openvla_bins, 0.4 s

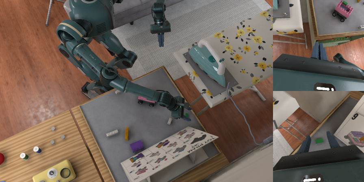R 285 126 1422, 70 41 59, -15 89 -43, 54. L 147 -273 1538, 10 91 40, -99 14 -7, 3. Base. Camera 1391, 1 -44 -90

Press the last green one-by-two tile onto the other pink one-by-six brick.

126 135 150 129 129 128 125 128 128 128 128 128 128 15 128 128 128
